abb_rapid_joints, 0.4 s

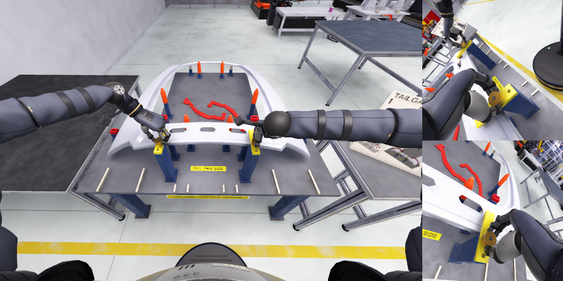R joints 93 47 -109 117 46 -74 96, 529 -186 289, -1 1 -100, 97 -23 -1, 24, tips 13 26 124, 23 67 125, 5 64 124, -10 42 56, -22 42 51. L joints 92 48 -108 80 133 -66 -84, 533 216 289, 0 0 -100, 21 98 0, 25, tips 15 -26 124, 24 -66 125, 6 -66 125, -10 -43 56, -22 -42 51. Torso joints 786. Base. Head 0 50. Camera 127 -1 773, 64 0 -77, 0 -100 0
T_ROB_R: MoveAbsJ [92.9,46.7,-109.0,117.4,45.9,-73.8,95.6], vmax, fine, tool0;
T_ROB_R: g_MoveTo 24.4;
T_ROB_R: Set_thumb [13.5,26.1,123.7];
T_ROB_R: Set_index [23.3,66.7,125.4];
T_ROB_R: Set_middle [5.2,64.4,124.4];
T_ROB_R: Set_ring [-10.4,42.2,56.3];
T_ROB_R: Set_little [-21.9,41.8,51.0];
T_ROB_L: MoveAbsJ [91.8,47.7,-107.8,80.3,132.6,-65.6,-84.1], vmax, fine, tool0;
T_ROB_L: g_MoveTo 25.3;
T_ROB_L: Set_thumb [15.1,-25.9,124.0];
T_ROB_L: Set_index [24.4,-66.3,125.1];
T_ROB_L: Set_middle [6.1,-66.1,124.5];
T_ROB_L: Set_ring [-10.0,-42.8,55.6];
T_ROB_L: Set_little [-21.9,-41.9,50.8];
Set_torso [786.3];
Set_base [0.0,0.0,0.0];
Set_head [0.1,50.1];

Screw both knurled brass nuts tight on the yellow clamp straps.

T_ROB_R: MoveAbsJ [88.8,29.6,-103.4,101.3,63.1,-105.0,139.7], vmax, fine, tool0;
T_ROB_R: g_MoveTo 9.5;
T_ROB_R: Set_thumb [21.5,47.1,117.7];
T_ROB_R: Set_index [22.0,55.8,122.4];
T_ROB_R: Set_middle [5.3,57.1,121.7];
T_ROB_R: Set_ring [-10.6,42.4,56.0];
T_ROB_R: Set_little [-21.3,41.0,51.6];
T_ROB_L: MoveAbsJ [89.9,30.0,-107.6,60.8,127.5,-98.5,-129.3], vmax, fine, tool0;
T_ROB_L: g_MoveTo 10.4;
T_ROB_L: Set_thumb [17.4,-48.7,117.0];
T_ROB_L: Set_index [22.7,-56.4,122.2];
T_ROB_L: Set_middle [6.1,-57.8,121.4];
T_ROB_L: Set_ring [-10.3,-42.6,55.7];
T_ROB_L: Set_little [-21.5,-41.9,50.8];
Set_torso [789.0];
